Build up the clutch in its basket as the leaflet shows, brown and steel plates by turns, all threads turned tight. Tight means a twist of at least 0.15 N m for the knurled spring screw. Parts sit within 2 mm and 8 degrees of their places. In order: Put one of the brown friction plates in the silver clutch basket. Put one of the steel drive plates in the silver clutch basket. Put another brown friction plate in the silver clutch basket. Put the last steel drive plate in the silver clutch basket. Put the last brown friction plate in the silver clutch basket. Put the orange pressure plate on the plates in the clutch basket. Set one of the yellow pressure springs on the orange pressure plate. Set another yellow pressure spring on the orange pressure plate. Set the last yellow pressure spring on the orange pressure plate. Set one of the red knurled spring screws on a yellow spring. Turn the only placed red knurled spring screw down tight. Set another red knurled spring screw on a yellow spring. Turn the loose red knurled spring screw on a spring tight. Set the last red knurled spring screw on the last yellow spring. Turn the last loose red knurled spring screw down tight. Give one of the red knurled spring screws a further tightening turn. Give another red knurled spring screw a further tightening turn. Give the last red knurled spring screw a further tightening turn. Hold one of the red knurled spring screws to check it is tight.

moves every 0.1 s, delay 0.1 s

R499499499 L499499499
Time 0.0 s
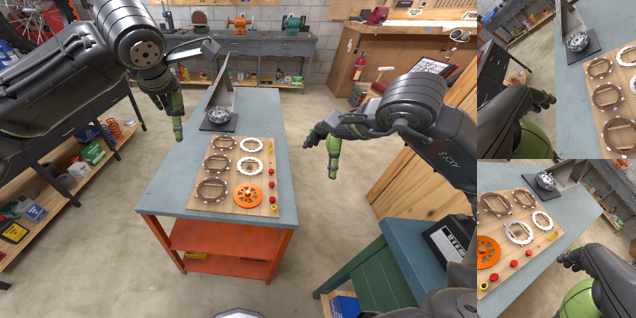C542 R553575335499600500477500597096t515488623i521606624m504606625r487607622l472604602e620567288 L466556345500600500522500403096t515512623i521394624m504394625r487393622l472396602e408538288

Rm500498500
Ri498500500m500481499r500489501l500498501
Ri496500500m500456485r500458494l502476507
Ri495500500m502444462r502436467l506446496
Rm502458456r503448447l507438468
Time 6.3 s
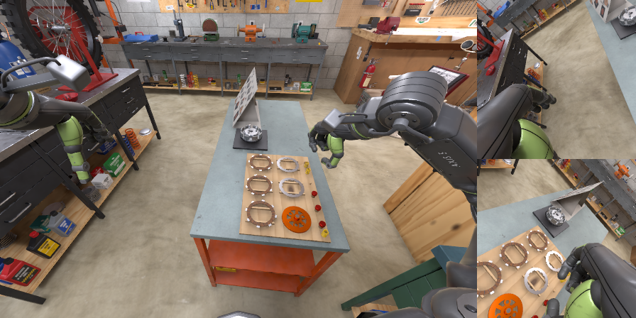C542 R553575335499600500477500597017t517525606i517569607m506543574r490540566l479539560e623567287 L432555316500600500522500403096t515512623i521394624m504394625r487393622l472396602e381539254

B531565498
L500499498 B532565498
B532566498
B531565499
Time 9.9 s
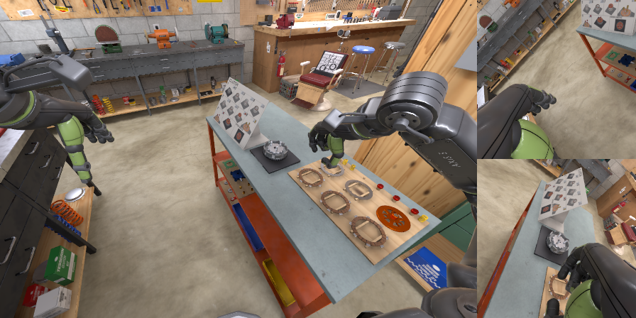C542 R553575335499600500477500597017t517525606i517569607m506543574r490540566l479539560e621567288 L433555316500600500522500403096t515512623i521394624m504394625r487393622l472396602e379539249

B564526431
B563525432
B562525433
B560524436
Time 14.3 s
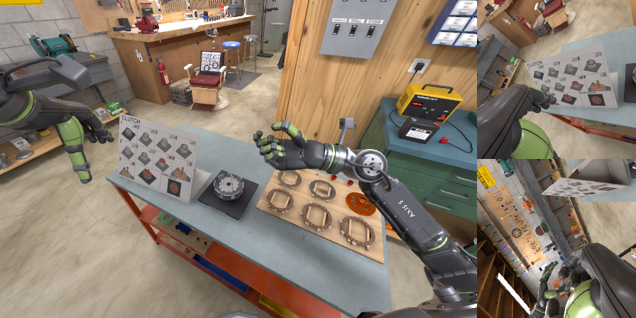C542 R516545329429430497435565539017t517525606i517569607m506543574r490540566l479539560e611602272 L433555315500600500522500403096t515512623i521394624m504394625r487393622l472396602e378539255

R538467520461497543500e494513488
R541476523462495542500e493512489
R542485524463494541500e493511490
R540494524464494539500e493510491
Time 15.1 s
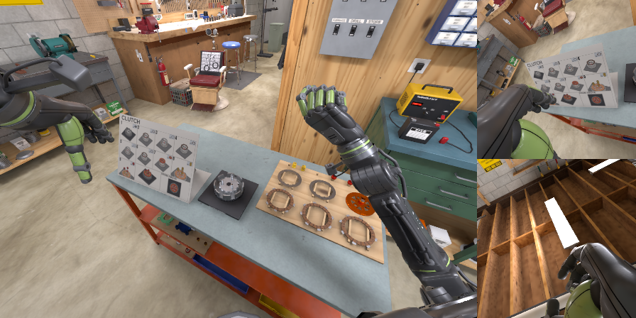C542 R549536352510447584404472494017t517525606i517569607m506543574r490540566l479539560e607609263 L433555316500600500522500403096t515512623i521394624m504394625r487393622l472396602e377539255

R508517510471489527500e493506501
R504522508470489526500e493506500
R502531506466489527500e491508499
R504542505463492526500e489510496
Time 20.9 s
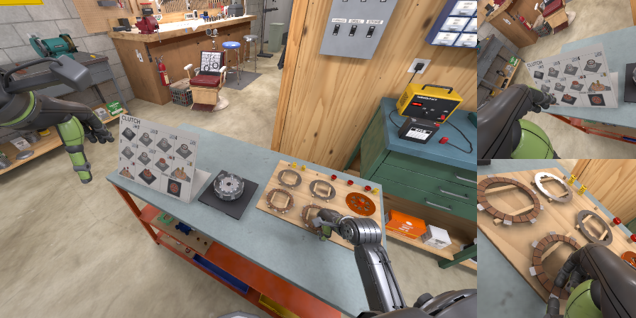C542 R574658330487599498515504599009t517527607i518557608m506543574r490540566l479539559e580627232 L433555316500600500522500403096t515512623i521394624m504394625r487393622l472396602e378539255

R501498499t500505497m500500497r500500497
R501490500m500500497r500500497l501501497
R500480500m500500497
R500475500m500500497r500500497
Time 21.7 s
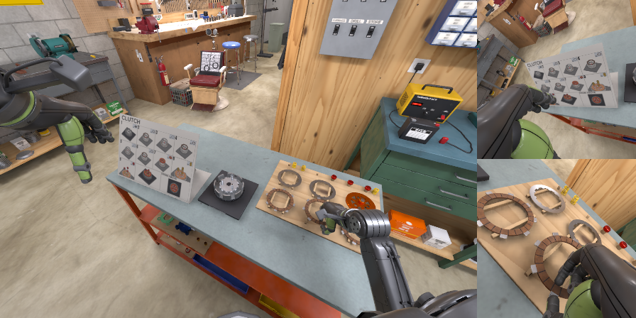C542 R574648330488599498515504599007t518529607i518559609m506544566r490541559l479540553e582627235 L433555316500600500522500403096t515512623i521394624m504394625r487393622l472396602e378539255

hold
R500489500m500501498r500501499l500501499
R500477500501498501500
R500467500501493501500
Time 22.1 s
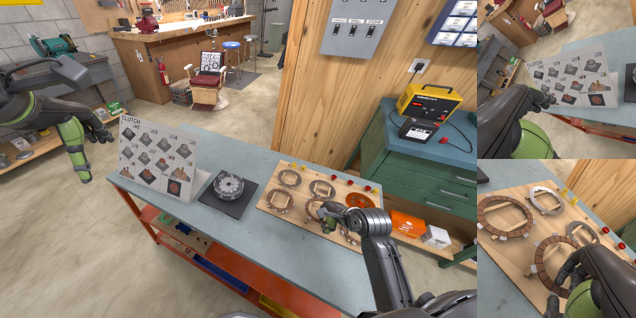C542 R574645330487599498514504599008t518529607i518559609m506544564r490541557l478541552e583627236 L433555316500600500522500403096t515512623i521394624m504394625r487393622l472396602e378539255

R498462501500487501500m500501499r499501499l500501499
R490465506500484500500
R479473512500482501500
R466484518500481501500
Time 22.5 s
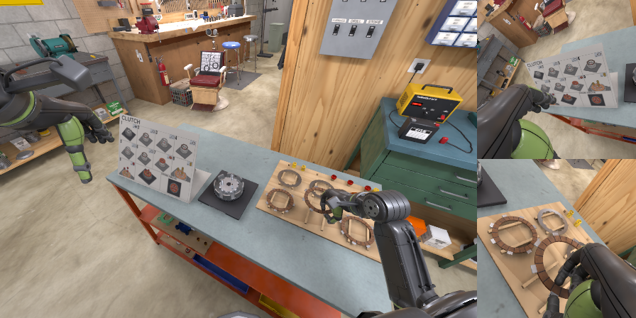C542 R571631332488599496495503600008t518529607i518559609m506545563r490542556l478542551e590624244 L433555316500600500522500403096t515512623i521394624m504394625r487393622l472396602e377539255

R458494521500481501500
R454499523500481501500
R453499523500481501500
R453499523501481501500e482499539
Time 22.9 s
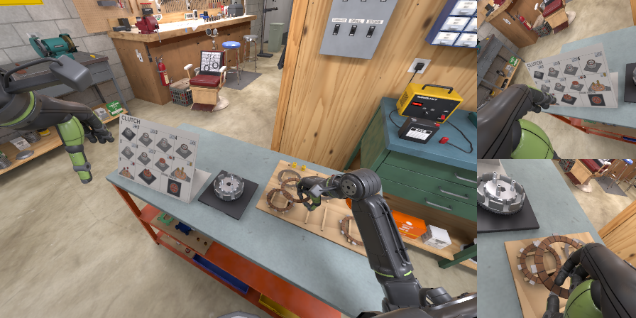C542 R554629340489599492467504594008t518529607i518559609m506545563r490542556l478542551e591622260 L433555316500600500522500403096t515512623i521394624m504394625r487393622l472396602e378539255

R453499523501481501500e478498538
R452499522500481501500e477495537
R453499522500481501500e476493536
R453499522501481501500t498503497r500501500
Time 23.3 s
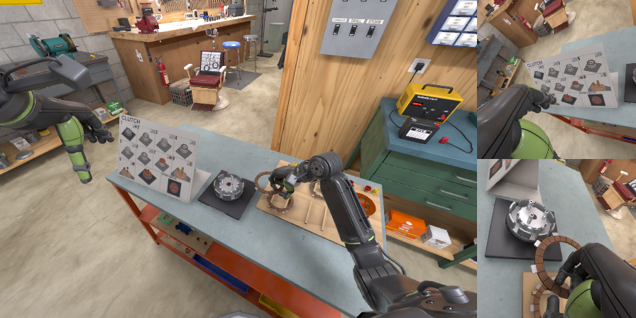C542 R534629350491599488441504581008t518529607i518559609m506545563r490542556l478542551e583620276 L433555315500600500522500403096t515512623i521394624m504394625r487393622l472396602e378539255

R453499522501482502500
R453499522501482501500
R453499522501481501500
R456500521500482501500
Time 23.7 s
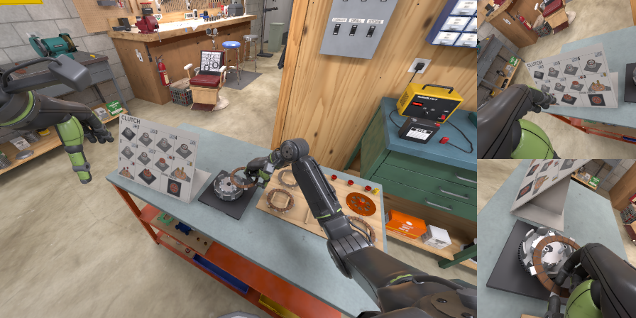C542 R514629360494599486421504562008t517529607i518559609m506545563r490543556l478542551e571615291 L433555315500600500522500403096t515512623i521394624m504394625r487393622l472396602e378539255

R461502518500483501500
R474507511501487501500
R488511504501491501500
R497509500501495501500
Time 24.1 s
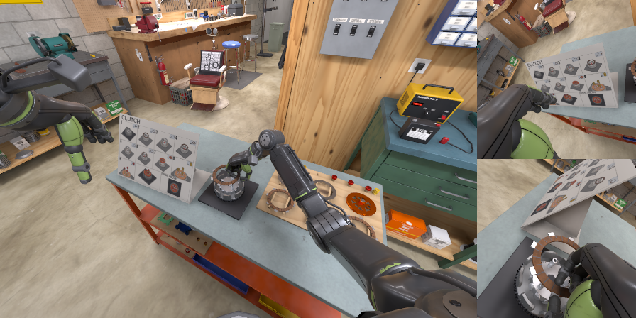C542 R501631366497599485410503543008t517529607i518559609m506545563r490543556l478542551e560607302 L433555315500600500522500403096t515512623i521394624m504394625r487393622l472396602e378539255

hold
hold
hold
hold
hold
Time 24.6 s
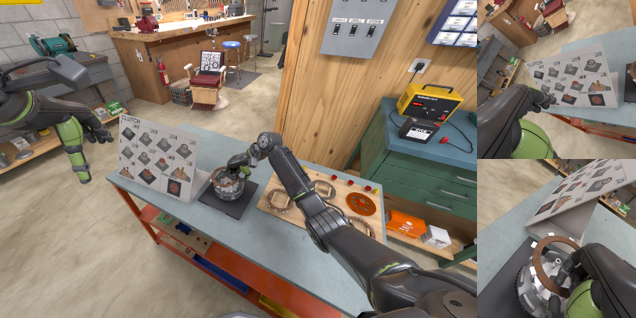C542 R500633367497599486408503540008t517529607i518559609m506545563r490543556l478542551e558607303 L433555315500600500522500403096t515512623i521394624m504394625r487393622l472396602e378539255

hold
R502498499
hold
hold
hold
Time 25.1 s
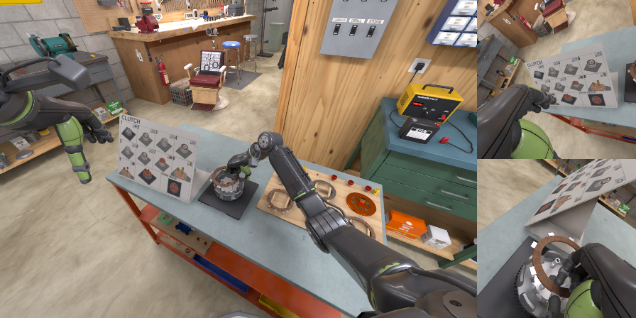C542 R500633367496599486408503540008t517529607i518559609m506545563r490543556l478542551e559607303 L433555315500600500522500403096t515512623i521394624m504394625r487393622l472396602e378539255

R506506499500504502500
R511513498500508504500
R510517497501507503500
R505517498
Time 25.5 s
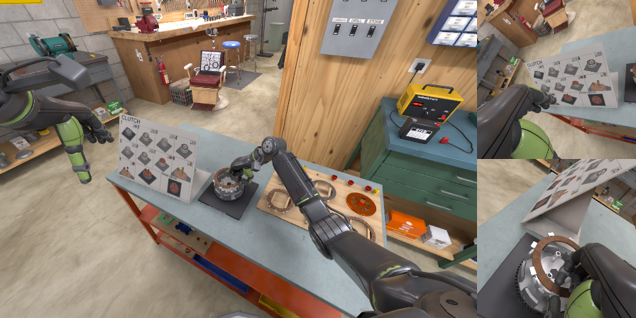C542 R503637366492599486411500546008t517529607i518559609m506545563r490543556l478542551e561610300 L433555315500600500522500403096t515512623i521394624m504394625r487393622l472396602e378539255

R501516498500500500500
R500514499
R500511499
R501507499
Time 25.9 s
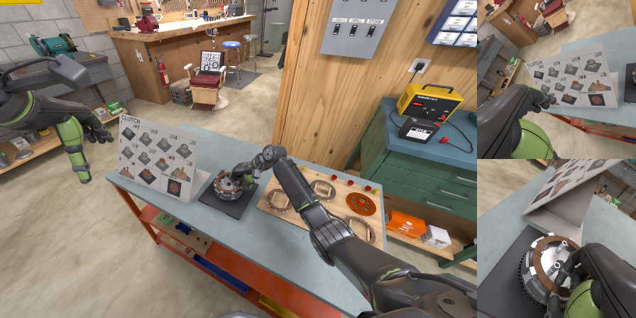C542 R503644366492599486412499547008t517529607i518559609m506545563r490543556l478542551e561612297 L433555315500600500522500403096t515512623i521394624m504394625r487393622l472396602e378539255

R501503498
hold
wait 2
Rt500501499i501495497
Rt500500501i500499500
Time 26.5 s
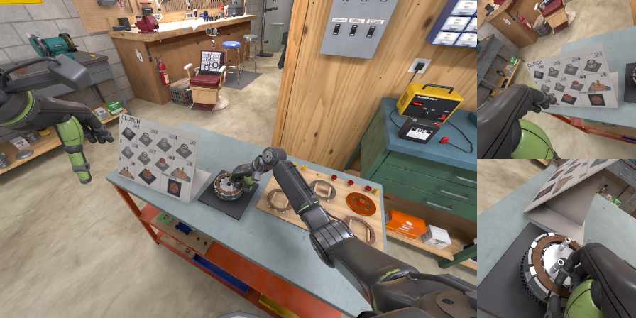C542 R503645366492599486412499547008t517529607i518559609m506545563r490543556l478542551e561613297 L433555315500600500522500403096t515512623i521394624m504394625r487393622l472396602e378539255

Rt500498500i500502500
Rt499495501i499505500
Rt499493499i498512499m500499503r500499502l500499501
Rt500498499i499509499m500499506r500497503l501498505
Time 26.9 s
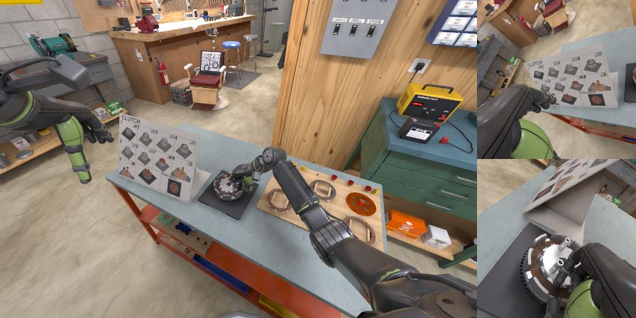C542 R503645366492599486412499547013t516526607i518562609m506545563r490543556l478542551e561613297 L433555315500600500522500403096t515512623i521394624m504394625r487393622l472396602e378539255

Rr500499505l500499503
Rt501502500m500500506r500499503l501498505
R500493500m500500505r500500502l501499504
R500481500m500499505r500500502l501499504
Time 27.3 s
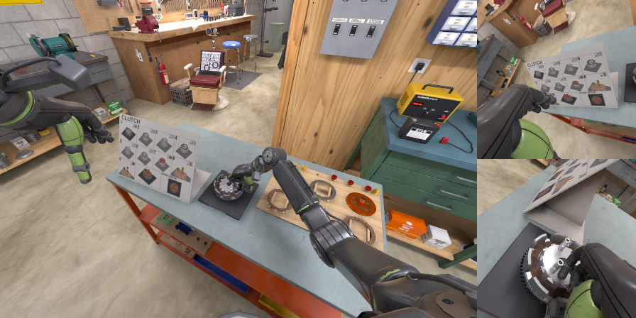C542 R503645366492599486412499547017t516525606i517570608m506544570r490541561l478540556e561613297 L433555315500600500522500403096t515512623i521394624m504394625r487393622l472396602e378539255

R501470500i500499500r500500502l500500502
R501467499r500500502l500500502
R501474499m500500501r500500502
R501487499r500500502
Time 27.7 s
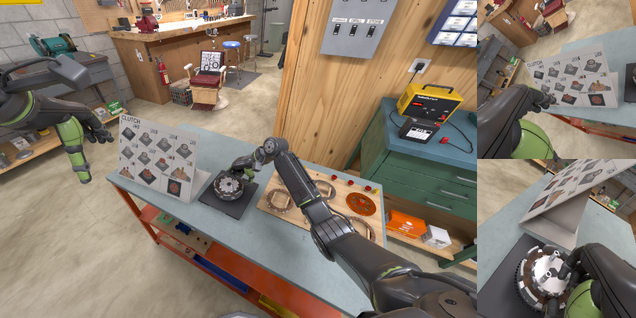C542 R503633366492599487412499547016t517525607i517569608m506543574r490541563l478539559e562611299 L433555315500600500522500403096t515512623i521394624m504394625r487393622l472396602e378539255

Rr500500502
hold
hold
R512501499500506500500t500501500i500499500r500499501e503505494
R525503499500513500500
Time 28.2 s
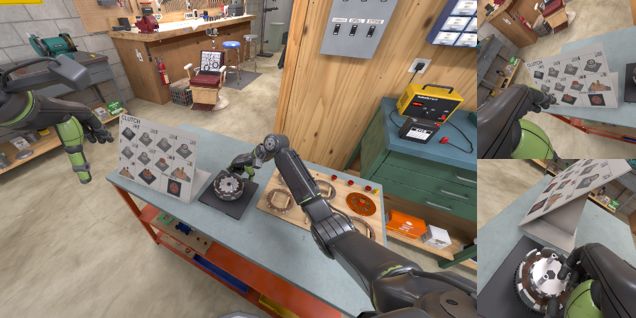C542 R504632366492599486412499548016t517525607i517569608m506543574r490541565l478539560e562610300 L433555315500600500522500403096t515512623i521394624m504394625r487393622l472396602e378539255

R533504498499516499500
R534504498499517499500
R535505499499518499500
R535505499499519500500
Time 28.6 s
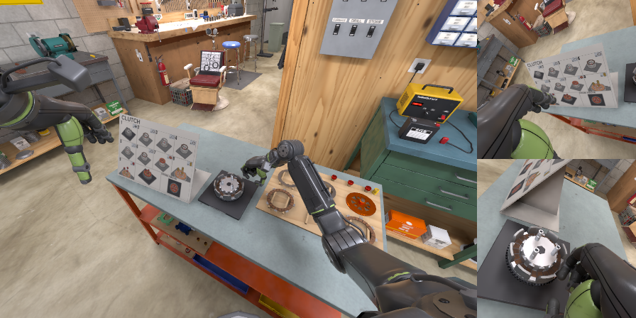C542 R517634366490599488426501568015t517526607i517568608m506543574r490540566l478539560e568614294 L433555315500600500522500403096t515512623i521394624m504394625r487393622l472396602e378539255

R535505498499518500500
R534505498499518499500
R534504498499518499500
R535504498499518499500
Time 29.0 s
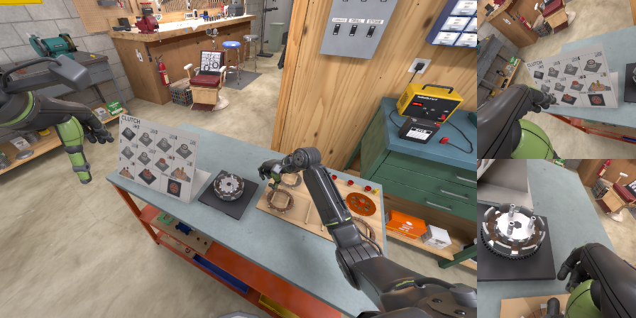C542 R531637366487599489448502585015t517526607i517568608m506543574r490540566l478539560e575618286 L433555315500600500522500403096t515512623i521394624m504394625r487393622l472396602e378539255

R535505498499518499500
R534505498500518499500
R534505498500518499500
R534505497499518499500
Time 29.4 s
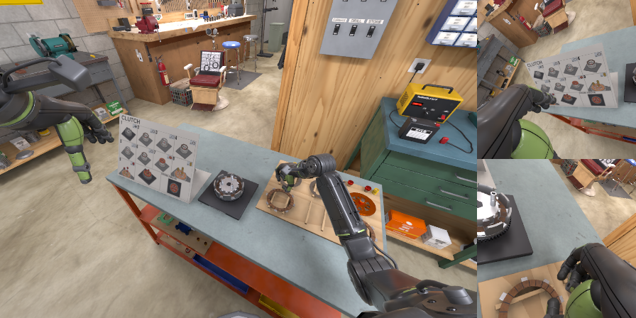C542 R546639366485599493472503596015t517526607i517568608m506543574r490540566l478539560e580620279 L433555315500600500522500403096t515512623i521394624m504394625r487393622l472396602e378539255

R534505497499518499500
R534504498499518499500
R534504498499518499500
R533505498499518499500
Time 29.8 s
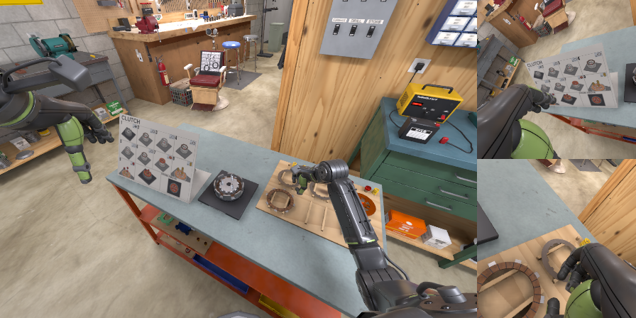C542 R560641366484599495499505600015t517526607i517568608m506543574r490540566l478539560e583621274 L433555315500600500522500403096t515512623i521394624m504394625r487393622l472396602e378539255

R533505497499518499500
R534505497499518498500
R534505497499518498500
R532506498499518499500
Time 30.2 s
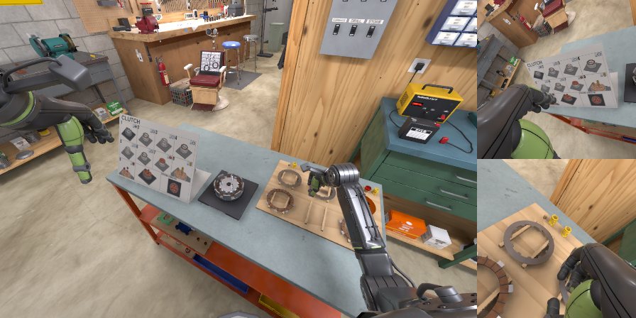C542 R575644365485599498526506596015t517526607i517568608m506543574r490540566l478539560e585622271 L433555315500600500522500403096t515512623i521394624m504394625r487393622l472396602e378539255

R526510498499518499500
R520514497499517499500
R512517498499515499500
R506517499500513499500
